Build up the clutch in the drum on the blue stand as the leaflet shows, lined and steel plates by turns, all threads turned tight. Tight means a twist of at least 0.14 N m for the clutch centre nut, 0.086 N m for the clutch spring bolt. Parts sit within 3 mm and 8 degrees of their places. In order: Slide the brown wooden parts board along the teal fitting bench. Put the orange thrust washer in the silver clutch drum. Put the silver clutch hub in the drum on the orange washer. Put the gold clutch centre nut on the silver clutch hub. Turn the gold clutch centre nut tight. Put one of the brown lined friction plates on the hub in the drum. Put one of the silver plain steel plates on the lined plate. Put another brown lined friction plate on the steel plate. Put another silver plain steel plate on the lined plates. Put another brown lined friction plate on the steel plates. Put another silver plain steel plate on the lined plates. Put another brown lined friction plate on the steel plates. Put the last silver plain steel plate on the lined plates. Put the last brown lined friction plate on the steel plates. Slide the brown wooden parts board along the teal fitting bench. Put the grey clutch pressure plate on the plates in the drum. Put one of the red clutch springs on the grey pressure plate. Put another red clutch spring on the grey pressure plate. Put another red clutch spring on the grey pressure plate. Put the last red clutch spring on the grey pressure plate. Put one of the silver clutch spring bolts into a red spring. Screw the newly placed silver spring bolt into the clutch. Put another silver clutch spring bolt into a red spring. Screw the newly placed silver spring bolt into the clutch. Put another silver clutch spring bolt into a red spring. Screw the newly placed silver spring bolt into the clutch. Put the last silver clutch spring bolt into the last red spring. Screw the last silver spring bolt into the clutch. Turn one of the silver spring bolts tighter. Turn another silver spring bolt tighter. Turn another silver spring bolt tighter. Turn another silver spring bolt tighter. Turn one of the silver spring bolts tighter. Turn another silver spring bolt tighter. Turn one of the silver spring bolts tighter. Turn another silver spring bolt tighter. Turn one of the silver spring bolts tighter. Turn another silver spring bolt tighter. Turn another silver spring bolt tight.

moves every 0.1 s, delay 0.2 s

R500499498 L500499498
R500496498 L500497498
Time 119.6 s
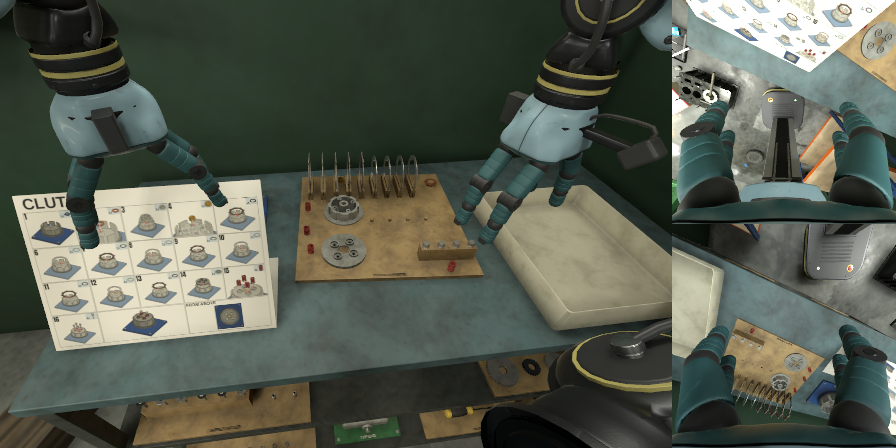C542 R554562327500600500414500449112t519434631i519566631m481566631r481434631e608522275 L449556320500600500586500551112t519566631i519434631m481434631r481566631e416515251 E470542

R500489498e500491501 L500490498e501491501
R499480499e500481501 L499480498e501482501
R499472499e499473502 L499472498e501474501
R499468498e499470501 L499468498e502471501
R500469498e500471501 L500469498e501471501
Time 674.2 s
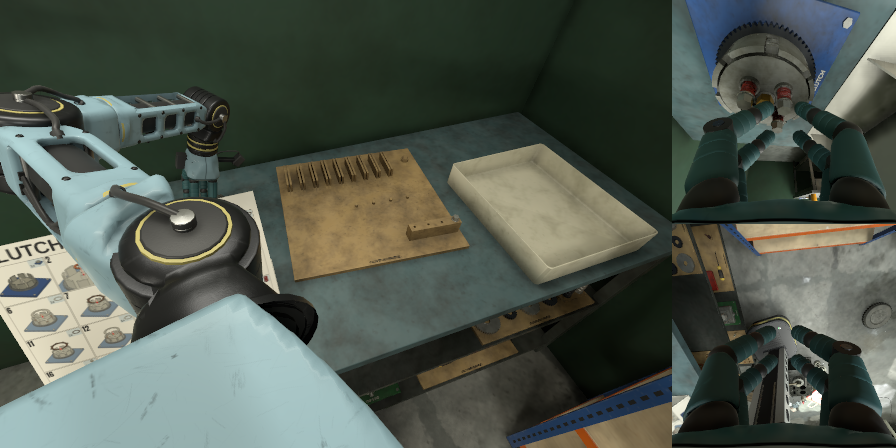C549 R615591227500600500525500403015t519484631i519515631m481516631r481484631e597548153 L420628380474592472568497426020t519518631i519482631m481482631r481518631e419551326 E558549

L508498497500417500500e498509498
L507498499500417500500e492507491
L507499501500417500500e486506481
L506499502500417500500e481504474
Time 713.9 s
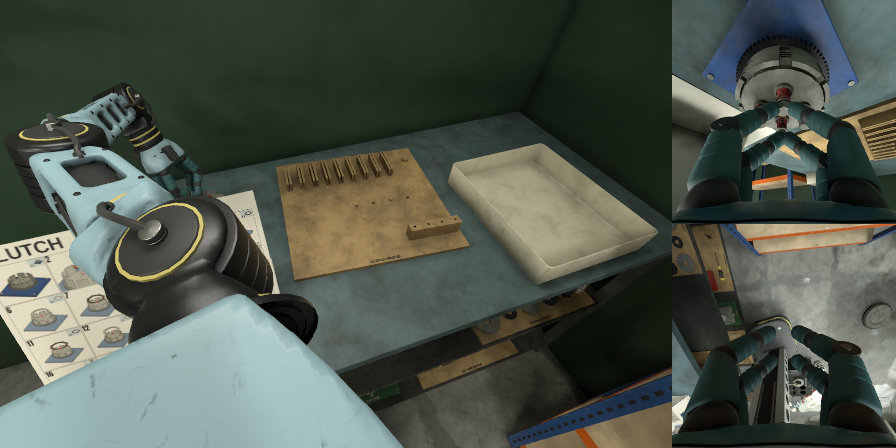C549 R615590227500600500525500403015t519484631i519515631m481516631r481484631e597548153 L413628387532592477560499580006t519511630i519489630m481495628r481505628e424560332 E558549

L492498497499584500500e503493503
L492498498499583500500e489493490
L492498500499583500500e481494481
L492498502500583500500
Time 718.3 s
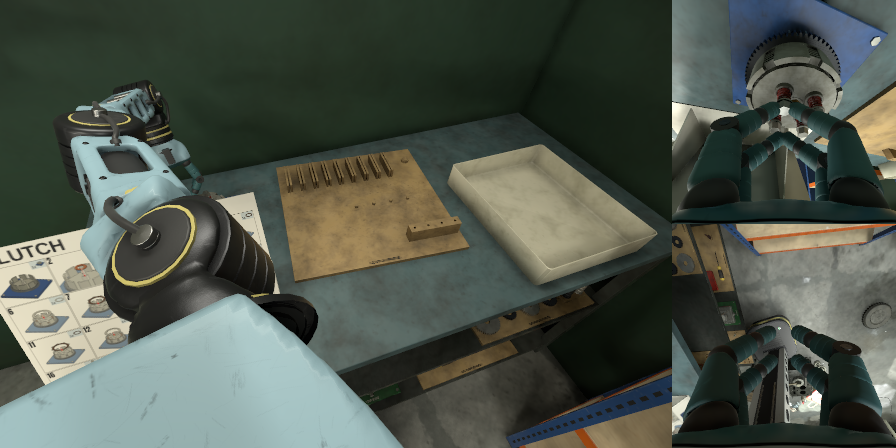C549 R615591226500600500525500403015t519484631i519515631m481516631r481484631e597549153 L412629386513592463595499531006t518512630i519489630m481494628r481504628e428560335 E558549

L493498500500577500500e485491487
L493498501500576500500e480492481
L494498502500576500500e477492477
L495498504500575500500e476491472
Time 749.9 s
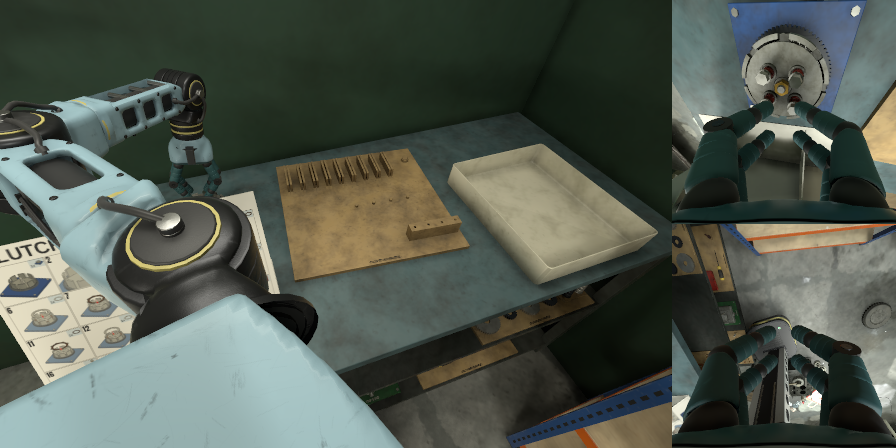C549 R616591227500600500525500403015t519484631i519515631m481516631r481484631e597548153 L421622384490598482589517542021t519518631i519481631m481482631r481518631e414554319 E558549

L499500505513459501500e494504489
L499500505512459501500e494505487
L499500504512459500500
L499499505512459499500
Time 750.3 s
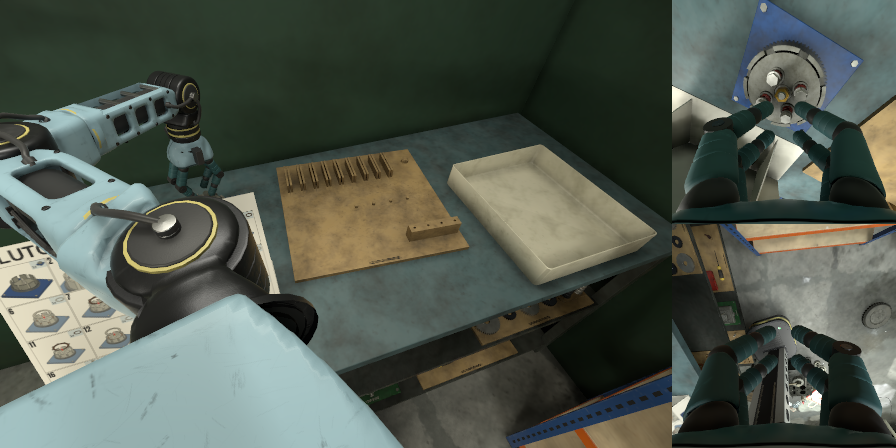C549 R616592227500600500525500403015t519484631i519515631m481516631r481484631e597548153 L421624386492599492562511578021t519518631i519481631m481482631r481518631e412556316 E558549

L499499505512459497500
L499499505512459496500
L499500505511459495500e495506487
L499500505511459494500e496509489
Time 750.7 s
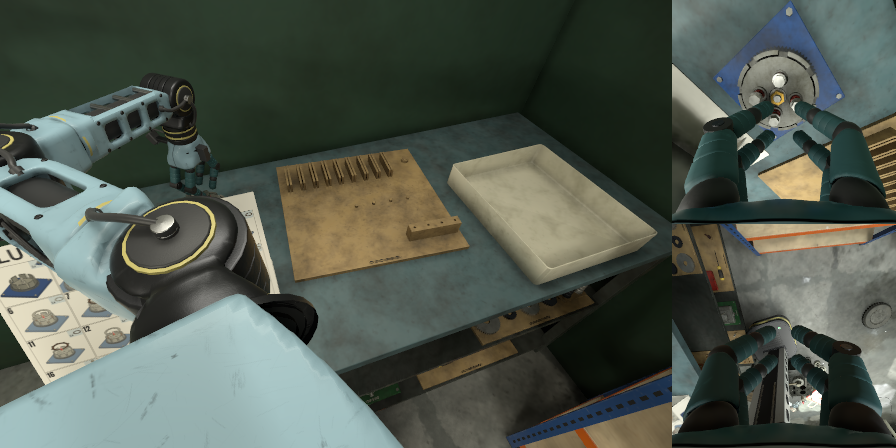C549 R616591227500600500525500403015t519484631i519515631m481516631r481484631e597548153 L421623389495600503517498598021t519518631i519481631m481482631r481518631e410556312 E558549

L499500505510459493500e496510488
L499500505510459492500e496509487
L499500505510459491500e496508487
L499500505510459491500e497510488
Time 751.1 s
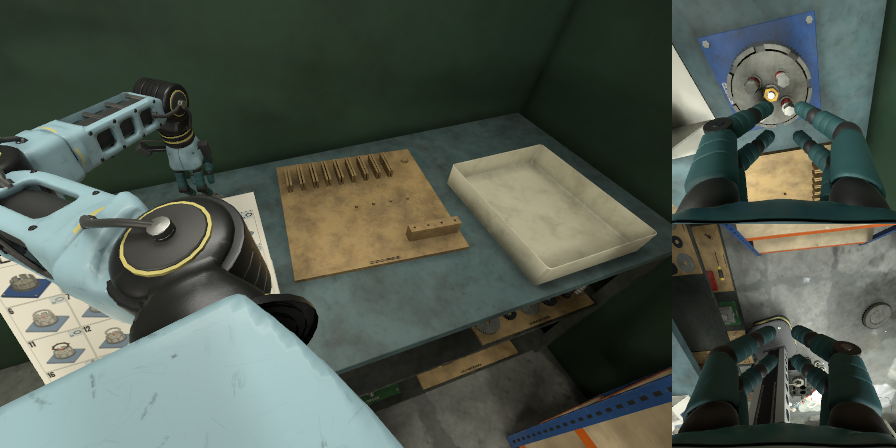C549 R616591227500600500525500403015t519484631i519515631m481516631r481484631e597548153 L421624391498599512479488597021t519518631i519481631m481482631r481518631e409559309 E558549

L499500505510460490500
L499500505509460488500
L499500505509460487500
L499500505509460486500e499513490
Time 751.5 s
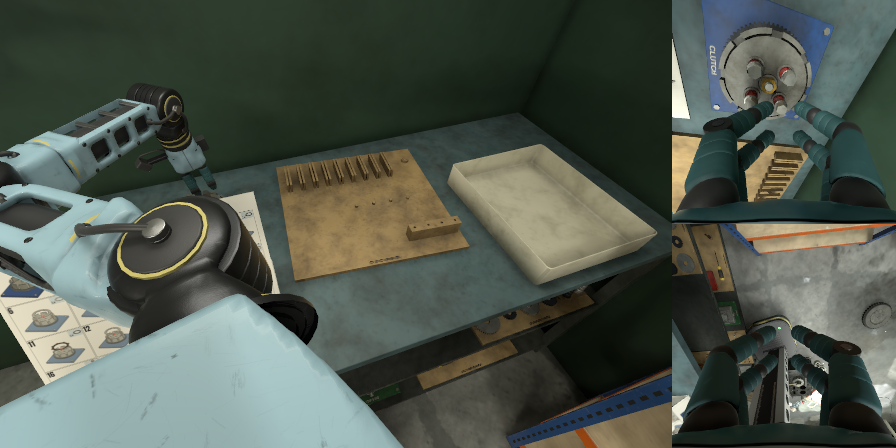C549 R616591227500600500525500403015t519484631i519515631m481516631r481484631e597548153 L421624393500598522439483577021t519518631i519481631m481482631r481518631e408561305 E558549

L499500505508461485500
L499500505508461484500
L499502505508463484500
L499510504506472487500
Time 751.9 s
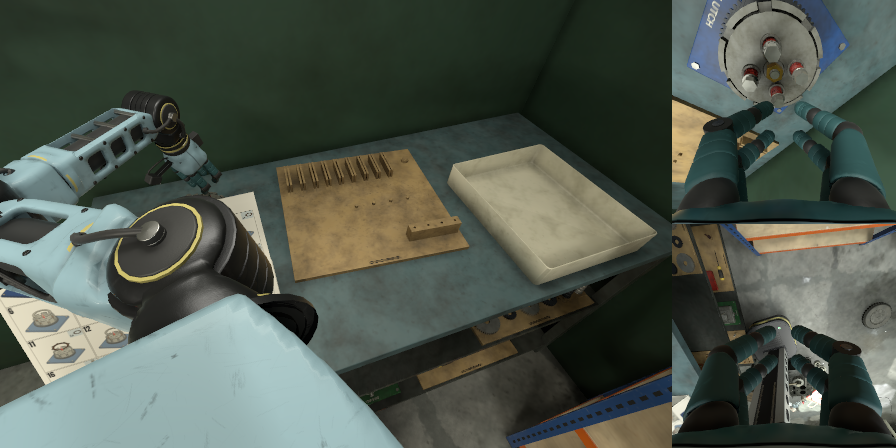C549 R616591227500600500525500403015t519484631i519515631m481516631r481484631e597548153 L421624395503595531410489543021t519518631i519481631m481482631r481518631e408565302 E558549

L500517502504482491500
L500517500
L500510499501496498500
hold
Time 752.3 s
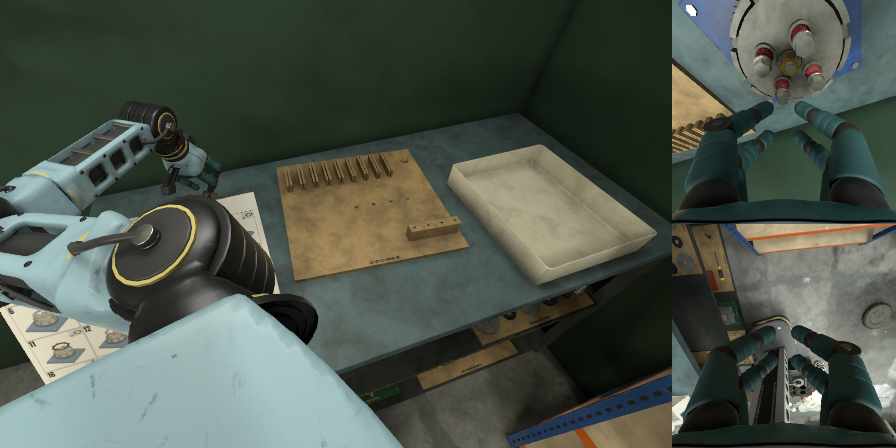C549 R616591227500600500525500403015t519484631i519515631m481516631r481484631e597548153 L420627397505592538401499514021t519518631i519481631m481482631r481518631e408568300 E558549

hold
hold
hold
L499500499500499500500t500495500i500505500m500505500r500495500e499495502
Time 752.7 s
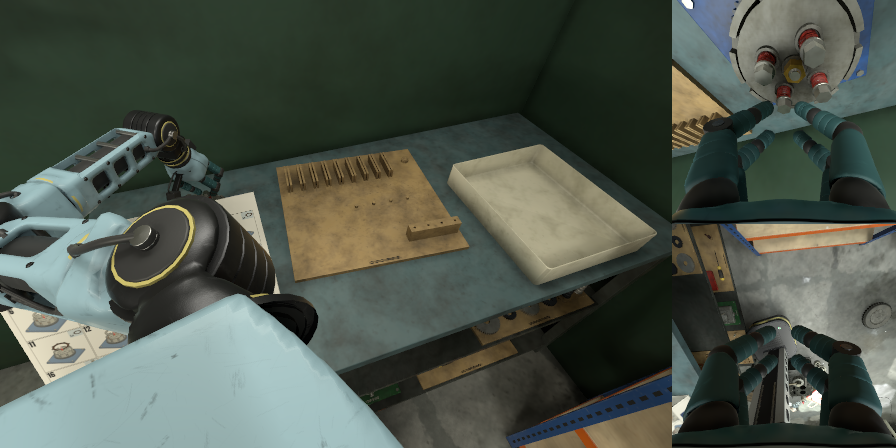C549 R616591227500600500525500403015t519484631i519515631m481516631r481484631e597548153 L420629396505592539401500512021t519518631i519481631m481482631r481518631e408569300 E558549

Le498491501
Lt500495500i500505500m500505500
L500499499500503500500t500495500i500505500m500505500r500495500
L502500498500523500500t500496499i500506498m500506498r500495498
L504500497500546500500t500488494i500520491m500519491r500482492
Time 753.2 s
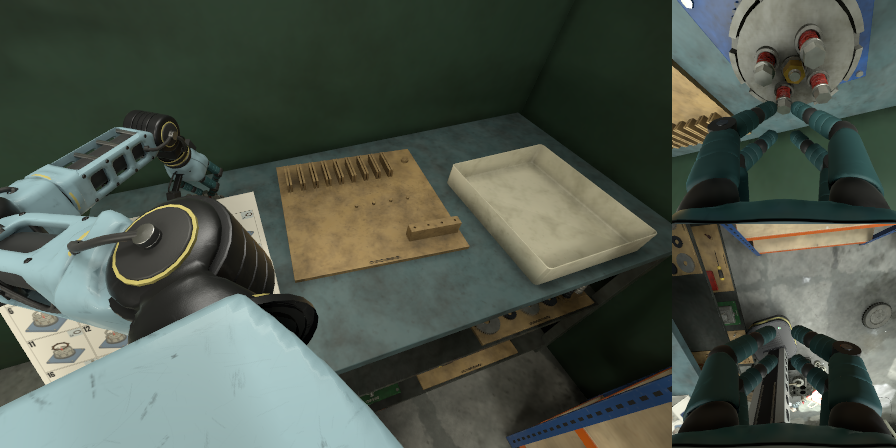C549 R616591227500600500525500403015t519484631i519515631m481516631r481484631e597548153 L420629396505592539401500511012t519514631i519486631m481486631r481514631e408566300 E558549

L505500496500565500500t500480489i500530482m500528483r500472483
L505499495501575500500t500481490i500528483m500523485r500477486e509507524
L504499494501579500500i500528484m500520488e513505534
L504498493501581499500m500520488r500480488e519504543
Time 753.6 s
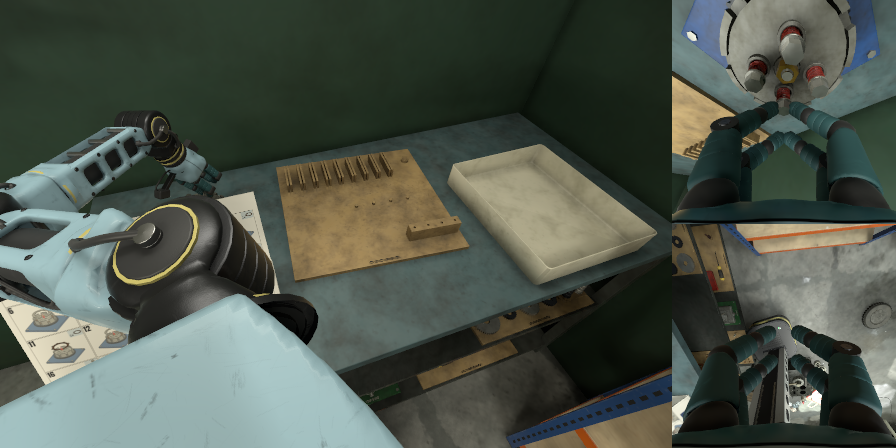C549 R616591227500600500525500403015t519484631i519515631m481516631r481484631e597548153 L422629396521593532416500554007t519511630i519488631m481495628r481506628e409567304 E558549

L502499492501581499500t500482491i500529483m500521487r500479487
L501499492501581499500
L499499492501581499500
L497499492501581500500
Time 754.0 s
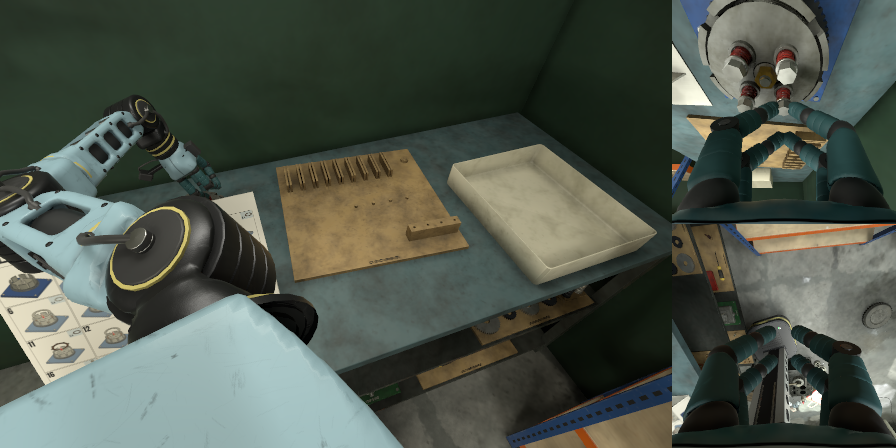C549 R615591227500600500525500403015t519484631i519515631m481516631r481484631e597548153 L424630393539592501497501600007t519511630i519488631m481495628r481506628e415567318 E558549

L495499493500581500500e538488546
L494498494500581500500e535490537
L493498495500581501500
L492498497500581501500
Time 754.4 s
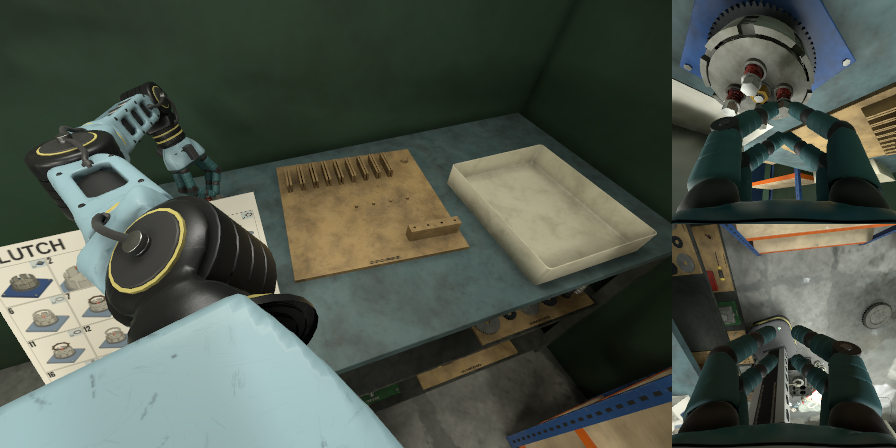C549 R615591227500600500525500403015t519484631i519515631m481516631r481484631e597548153 L423629390530592475566500575007t519511630i519488631m481495628r481506628e426563333 E558549

L491499498500581501500
L491499500500581501500e494494496
L492499501500581500500e486496489
L492499503500581500500e480498482
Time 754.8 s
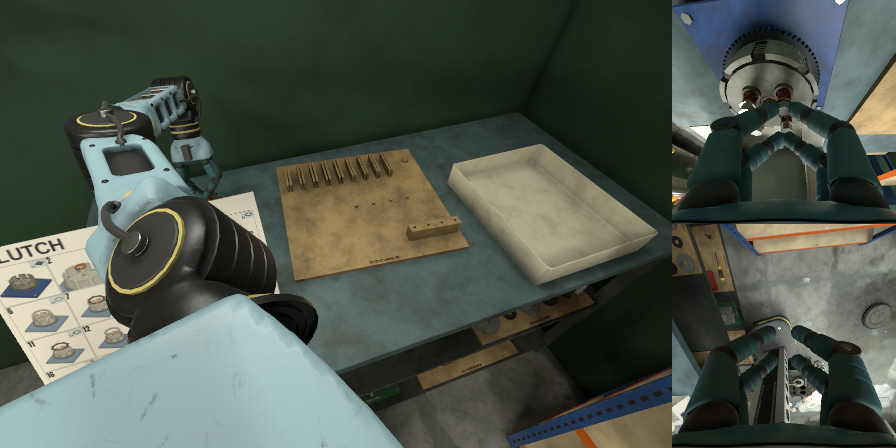C549 R615591227500600500525500403015t519484631i519515631m481516631r481484631e596548153 L420629389500592461600500500007t519511630i519488631m481495628r481506628e428560336 E558549

L494499504500579500500e477497478
L495498505500574501500t500486493i500522488m500516491r500484491e476497474
L497498504500555501500t500495498i500508497m500506497r500494497
L498498503500534500500t500501500i500499500m500499500r500501500
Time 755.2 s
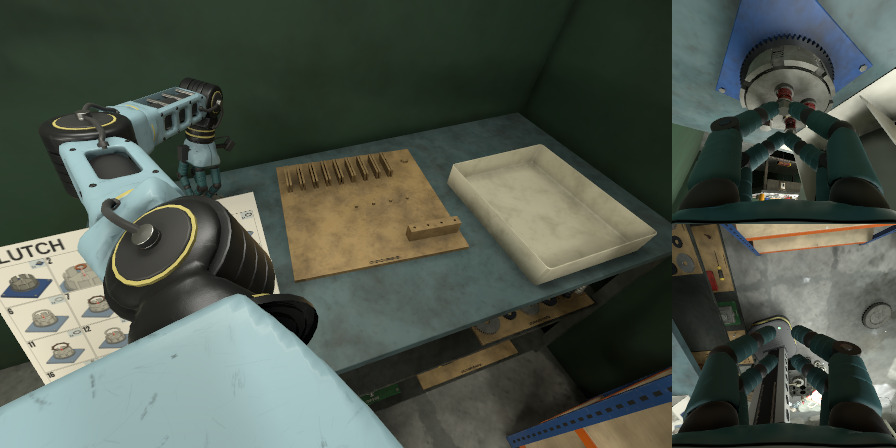C549 R615591227500600500525500403015t519484631i519515631m481516631r481484631e597548153 L417629390468592478558500418007t519511630i519488631m481495628r481506628e422559329 E558549

L499498501500516500500t500503500i500497500m500497500r500503500
Lt500504500i500495500m500496500r500504500
hold
hold
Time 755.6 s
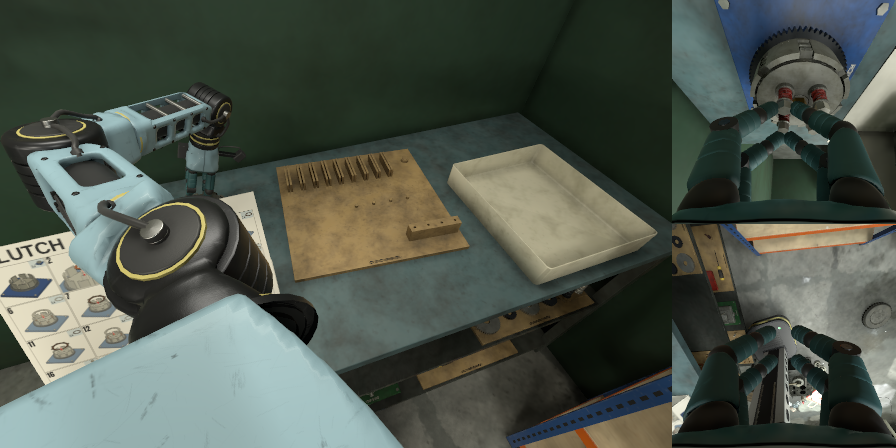C549 R615591227500600500525500403015t519484631i519515631m481516631r481484631e597548153 L416629392463592488532500405012t519514630i519486631m481493628r481508628e419559326 E558549

Lm500495501r500505501
Lt500501500i500499500m500493502r500506502
L500500498500496500500t500502500i500499500m500493502r500506502
L501500497500478500500t500502501m500494502r500505502
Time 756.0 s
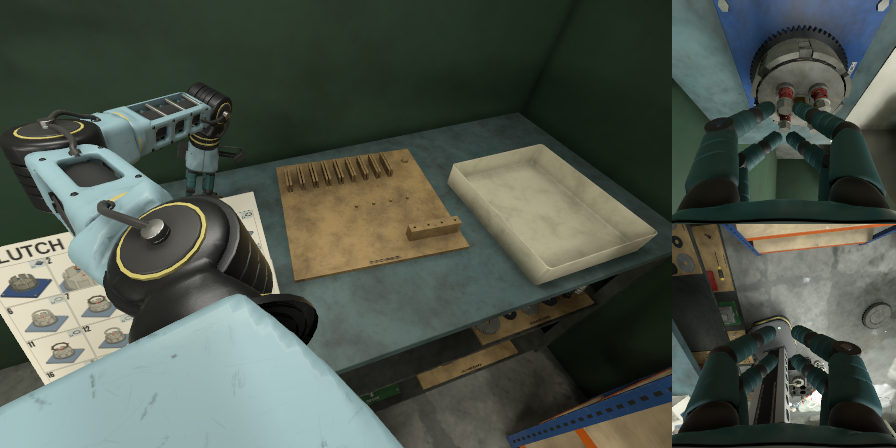C549 R615591227500600500525500403015t519484631i519515631m481516631r481484631e597548153 L416629391463592488531500405017t519516630i519483631m481489628r481512628e419559326 E558549

L502500495500457500500i500499500
L503499494500440500500r500503501e521504523
L504499494500432500500e522505522
L505499495500429500500e522505521
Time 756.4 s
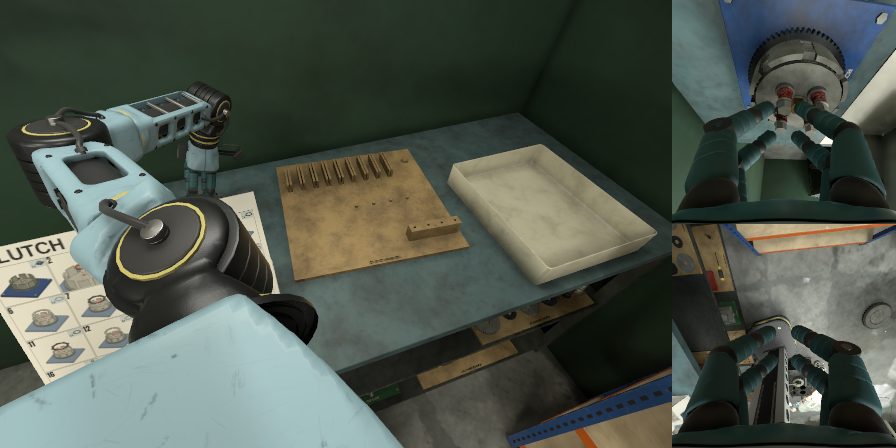C549 R616591227500600500525500403015t519484631i519515631m481516631r481484631e597548153 L417629391467592479554500416020t519519631i519482631m481483631r481517631e423559330 E558549

L506498496500428500500e519504516
L507498497500427500500m500499500e515504513
L507498499501427500500e506505504
L507499500500427500500e499507498
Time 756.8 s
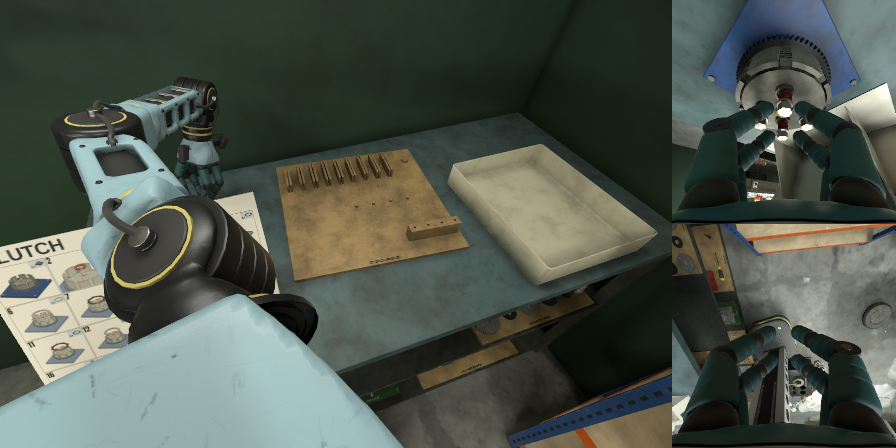C549 R615591226500600500525500403015t519484631i519515631m481516631r481484631e597548153 L419629389491592462597499476021t519519631i519482631m481482631r481518631e429561336 E558549

L506499501500427500500e489509489
L505499502500427500500e479510478
L504499503500426500500e471510469
L503499504500426500500e468513461
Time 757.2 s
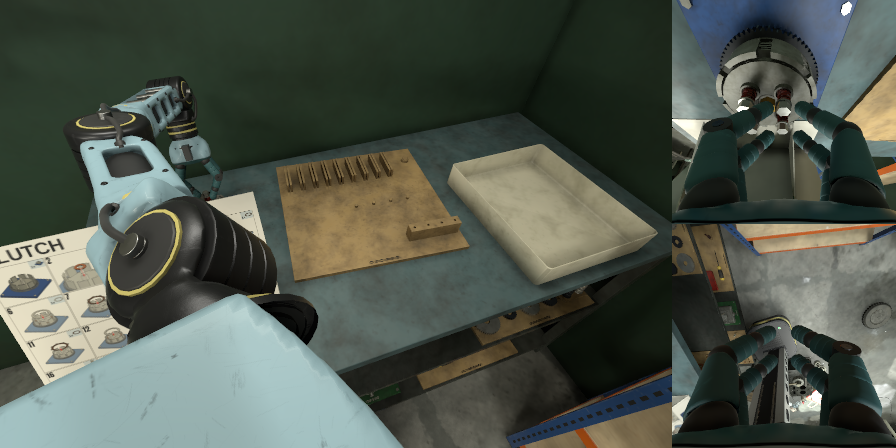C549 R615591226500600500525500403015t519484631i519515631m481516631r481484631e597548153 L422629389520592467586500551021t519519631i519482631m481481631r481519631e427563333 E558549

L502499505500426499500
L501499506500426499500
L500498506500426499500
L498497505501426499500e475507450
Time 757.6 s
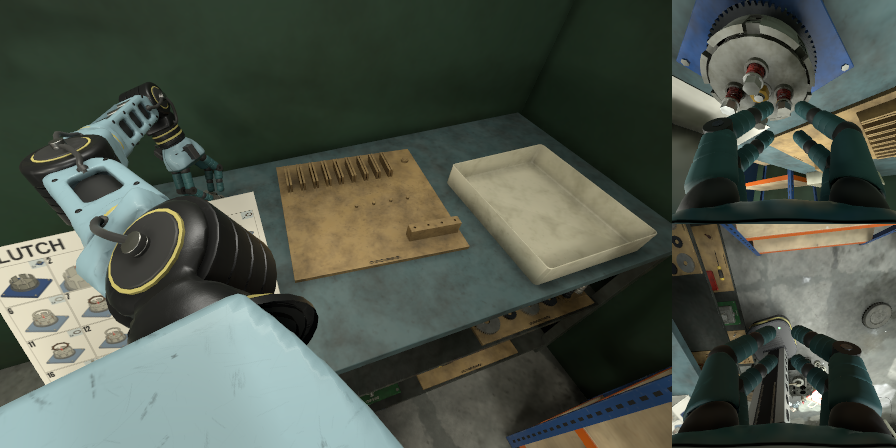C549 R616591227500600500525500403015t519484631i519515631m481516631r481484631e597548153 L424630392537592490524500597021t519519631i519482631m481481631r481519631e417567321 E558549

L497497504501426499500e479504452
L496497504501427499500e483499458
L496498504502427499500t500494500i500505500m500504500r500495500e487494467
L495498503502427499500e490488476
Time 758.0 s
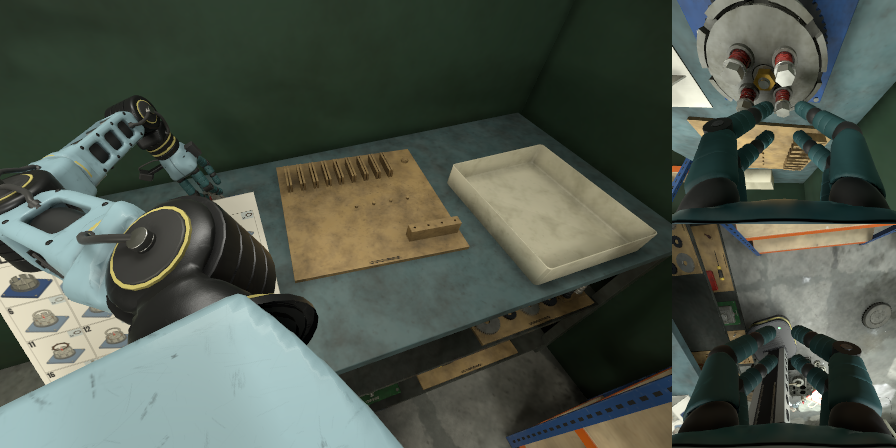C549 R616591227500600500525500403015t519484631i519515631m481516631r481484631e597548153 L423630395532593519448500586021t519519631i519481631m481481631r481519631e410568307 E558549

L495498502502430498500e492477487
L496498501502448498500t500494500i500499500m500504501r500495500e495476496
Lt500494500i500499500m500504500r500495500
Lt500499500m500504500r500495500
